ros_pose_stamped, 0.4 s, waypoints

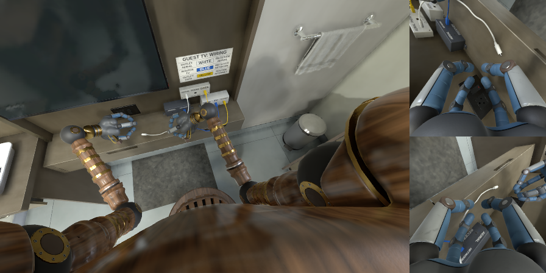R 570 47 85, 23 67 -70, 83 25 51, 32, tips 0 -25 179, 25 0 179, 0 26 179, -25 0 179. L 655 277 107, 44 -61 -66, -83 0 -55, 31, tips 0 26 179, 25 0 179, 0 -25 179, -26 0 179. Base. Camera 95 -15 871, 44 -12 -89, -26 -97 0
right_pose: {position: {x: 0.5704, y: 0.0466, z: 0.0852}, orientation: {x: -0.485, y: -0.785, z: -0.375, w: 0.087}}
right_gripper: {position: 0.0315}
right_thumb: {thumb_x: 0.0000, thumb_y: -0.0254, thumb_z: 0.1786}
right_index: {index_x: 0.0253, index_y: -0.0001, index_z: 0.1788}
right_middle: {middle_x: 0.0001, middle_y: 0.0258, middle_z: 0.1787}
right_ring: {ring_x: -0.0255, ring_y: -0.0001, ring_z: 0.1786}
left_pose: {position: {x: 0.6548, y: 0.2767, z: 0.1065}, orientation: {x: 0.575, y: -0.706, z: 0.412, w: 0.023}}
left_gripper: {position: 0.0314}
left_thumb: {thumb_x: 0.0000, thumb_y: 0.0256, thumb_z: 0.1789}
left_index: {index_x: 0.0252, index_y: 0.0000, index_z: 0.1786}
left_middle: {middle_x: -0.0002, middle_y: -0.0255, middle_z: 0.1791}
left_ring: {ring_x: -0.0255, ring_y: -0.0002, ring_z: 0.1786}
base: {forward: 0.0000, left: 0.0000, turn_left: 0.000}

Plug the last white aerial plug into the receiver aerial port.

right_pose: {position: {x: 0.5962, y: 0.1433, z: 0.0752}, orientation: {x: -0.486, y: -0.775, z: -0.395, w: 0.080}}
right_gripper: {position: 0.0320}
right_index: {index_x: 0.0257, index_y: -0.0001, index_z: 0.1786}
right_middle: {middle_x: -0.0001, middle_y: 0.0261, middle_z: 0.1785}
right_ring: {ring_x: -0.0262, ring_y: 0.0001, ring_z: 0.1782}
left_pose: {position: {x: 0.6367, y: 0.3643, z: 0.0765}, orientation: {x: 0.502, y: -0.771, z: 0.385, w: 0.075}}
left_gripper: {position: 0.0317}
left_thumb: {thumb_x: 0.0000, thumb_y: 0.0258, thumb_z: 0.1790}
left_index: {index_x: 0.0255, index_y: 0.0000, index_z: 0.1790}
left_middle: {middle_x: -0.0002, middle_y: -0.0258, middle_z: 0.1792}
left_ring: {ring_x: -0.0259, ring_y: -0.0002, ring_z: 0.1790}
base: {forward: 0.0002, left: 0.0004, turn_left: 0.000}
